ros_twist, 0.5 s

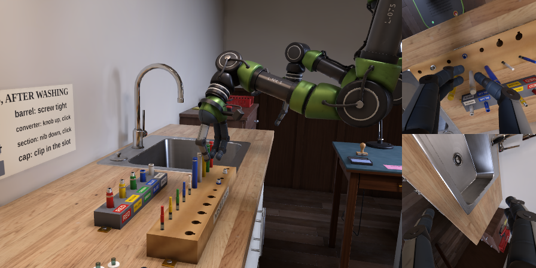R 392 -339 201, 67 -27 -70, 64 -27 72, 126, tips 0 -75 146, 12 74 147, -12 74 147. L 480 167 129, 1 1 -100, 38 92 2, 18, tips 0 18 145, 12 -17 147, -12 -17 147. Base. Camera 260 1032 365, 27 -94 -20, -96 -28 2

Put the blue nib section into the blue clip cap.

right_twist: {linear: {x: 0.001, y: 0.000, z: 0.000}, angular: {x: 0.00, y: 0.00, z: 0.00}}
right_gripper: {position: 0.126}
right_thumb: {thumb_x: 0.000, thumb_y: 0.000, thumb_z: 0.000}
right_index: {index_x: 0.000, index_y: 0.000, index_z: 0.000}
right_middle: {middle_x: 0.000, middle_y: 0.000, middle_z: 0.000}
left_twist: {linear: {x: -0.014, y: -0.007, z: -0.094}, angular: {x: 0.00, y: -0.01, z: 0.06}}
left_gripper: {position: 0.018}
left_thumb: {thumb_x: 0.000, thumb_y: 0.000, thumb_z: 0.000}
left_index: {index_x: 0.000, index_y: 0.000, index_z: 0.000}
left_middle: {middle_x: 0.000, middle_y: 0.000, middle_z: 0.000}
cmd_vel: {linear: {x: 0.000, y: 0.000}, angular: {z: 0.000}}
